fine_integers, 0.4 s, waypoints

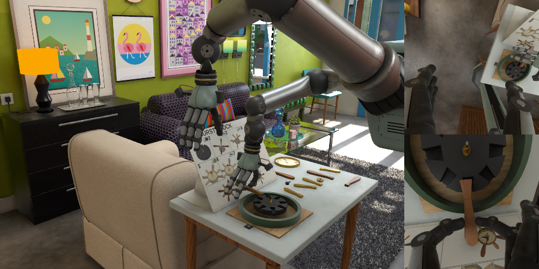R 531 53 61, 4 9 -99, 7 99 10, 16, tips 0 -20 129, 23 91 138, 0 13 131, -23 91 138. L 478 365 351, 0 0 -100, 9 -100 0, 126, tips 0 76 145, 23 -74 147, 0 -74 147, -23 -74 147. Base. Camera -109 1091 640, 61 -74 -29, -77 -64 1
53058,5299,6122,1090,31006,1494,1559,0,-2029,12865,2303,9132,13770,0,1300,13080,-2303,9137,13799,47834,36506,35078,-31346,-1469,28,12610,0,7572,14487,2303,-7404,14655,0,-7404,14655,-2303,-7404,14655,0,0,0

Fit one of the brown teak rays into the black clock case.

53070,5319,5958,1064,30996,1499,69,0,-1842,12770,2303,9155,13700,0,1006,12908,-2303,9198,13750,47833,36533,35053,-31346,-1474,35,12610,0,7573,14487,2303,-7404,14655,0,-7404,14655,-2303,-7404,14655,-12,-8,-1
